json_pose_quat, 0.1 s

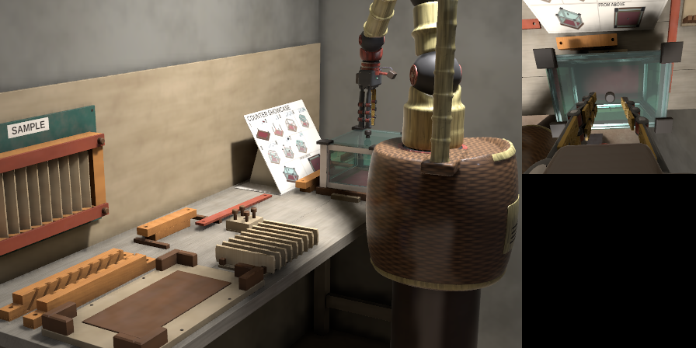R 365 -514 1092, 1 0 -100, -10 -99 0, 51. Base. Camera -380 1958 1556, 41 -88 -25, -91 -42 -1
{"arm": {"position": [0.365, -0.514, 1.092], "rotation": [0.000, 0.999, -0.051, 0.004], "gripper": 0.051}, "base": [0.000, 0.000, 0.000]}

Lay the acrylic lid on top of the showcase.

{"arm": {"position": [0.354, -0.500, 1.130], "rotation": [-0.004, 0.999, -0.047, 0.002], "gripper": 0.081}}
